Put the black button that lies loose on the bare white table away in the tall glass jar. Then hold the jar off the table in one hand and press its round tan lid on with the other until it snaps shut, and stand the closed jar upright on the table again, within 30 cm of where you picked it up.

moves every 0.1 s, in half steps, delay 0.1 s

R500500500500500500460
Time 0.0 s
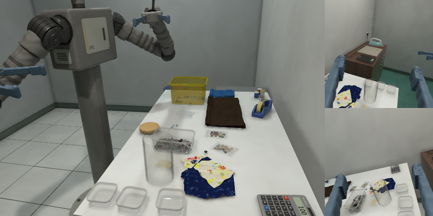C523 R410542406600507495494516402124e318579476 L488512513501507400400503499124e504566635

R508504499499500502460 L500514490502500501500
R522512498498500506460 L501538473505500504500
R541522497496498512460 L503568448509500505500
R555530495493498515460 L504592431512500507500
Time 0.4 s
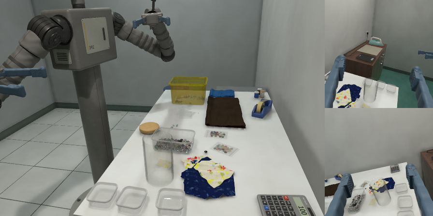C523 R412543406600509495494516401090e318579476 L488515511501508400400503499124e504567634

R563536494492498517460 L505606420515502507500
R568538495492498519460 L505612417515502507500
R569540494492498519460 L505614414515502507500
R569540494492498519477 L505616414515500507500
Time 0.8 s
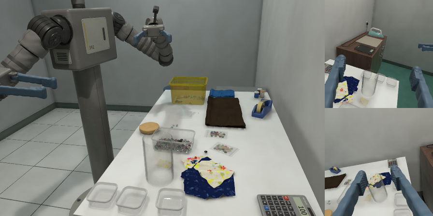C523 R422549405598518496494511401044e319577471 L488532498499516401400499501124e501573628

R569540494492498519500 L504616416516500505500
R569538494492498519500 L504616416516500505500
R569538494494498521500 L505614417515500504500
R569538494495498519500 L506614415514500501500
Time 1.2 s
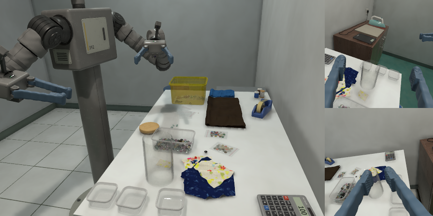C523 R433555404596528497495507400024e321573464 L489551484498524403400496501124e497578619

R569540494495498519500 L506616415514500501500
R568540495495498519500 L505614414514500501500
R568540495495498519500 L504616416514500498500
R568538495495500519500 L504614416514500498500
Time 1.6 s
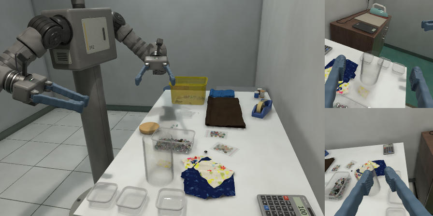C523 R445561403592538497496504400024e324567455 L489569470498532405400495501124e492582610

R569538494497500520500 L505614417514500496500
R567538493497498520500 L506614415514500496500
R567538493497498520500 L506614415514500496500
R568538495498498519500 L506614415512498494500
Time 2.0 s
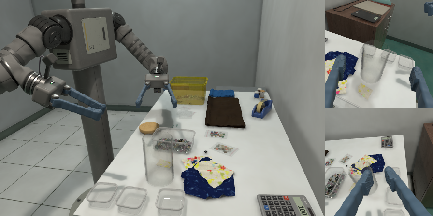C523 R457568401587550498497501400024e331558443 L490590455498540408400497501124e487583596

R561534495499498517500 L507604424511498496500
R552530496499498514500e542458457 L506588435509498495500
R535522495498498512500e531472471 L505560455
R520512498498500506500e518486484
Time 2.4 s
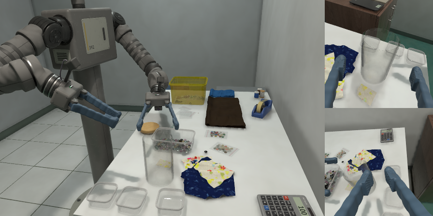C523 R466573401582557499498501400024e336552436 L490604444499544410400499501124e483583587

L502512491
hold
hold
hold
hold
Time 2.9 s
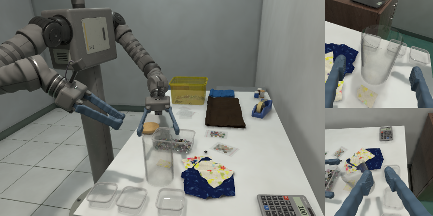C523 R467574400581558498498500400024e339550434 L491607442500545411400500500124e481582583

Le517486501
Le527476501
L501502496e532470498
L501512480
L501522457
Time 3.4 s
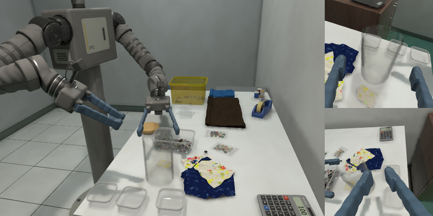C523 R467574400581558498498500400024e339550434 L491607442500545411400500500124e484580584

L500530436
L501534422
L500534420
L502530424
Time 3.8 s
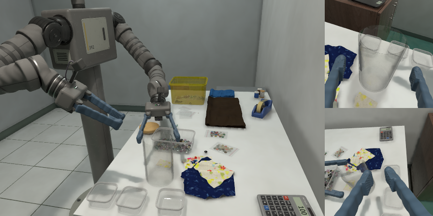C523 R467574400581558498498500400024e339550434 L491611434500545411400500500124e482576575

L502522437
L503516451
L501510470
hold
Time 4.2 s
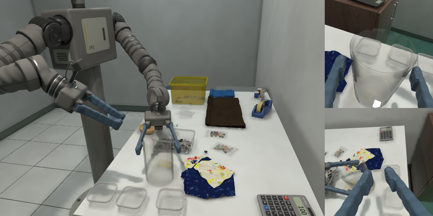C523 R467574400581558498498500400024e339550434 L491615423500545411400500500124e476569562

hold
L501500498502500501460
L501500498502500501460
L501500498500500500460
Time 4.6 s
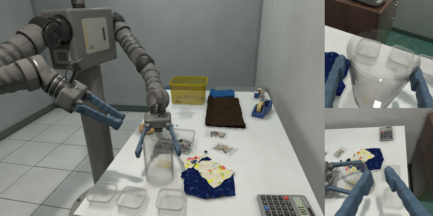C523 R467574400581558498498500400024e339550434 L490616421500545411400500500124e474567559

hold
L500500500500500500460
L500500500500500500490
L499500502500500500490
